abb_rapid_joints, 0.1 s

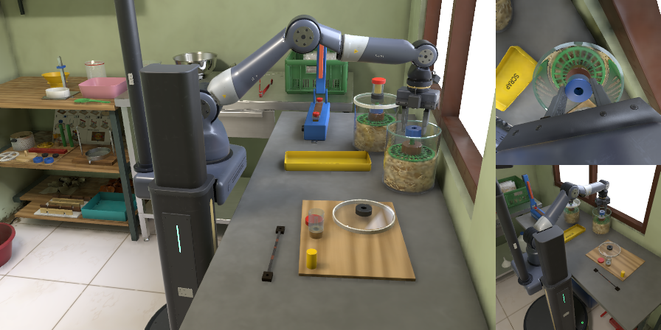R joints 82 61 34 0 85 116, 148 -631 183, 0 1 -100, -32 -95 -1, 46. Torso joints 574. Base. Camera -1236 -492 681, 88 24 -41, 25 -97 -5
MoveAbsJ [82.0,61.3,34.4,0.1,84.5,116.5], vmax, fine, tool0;
g_MoveTo 45.9;
Set_torso [574.4];
Set_base [0.0,0.0,0.0];

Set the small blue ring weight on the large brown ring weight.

MoveAbsJ [82.1,62.2,36.2,0.1,81.8,116.5], vmax, fine, tool0;
g_MoveTo 35.8;
Set_base [0.0,-0.1,0.0];
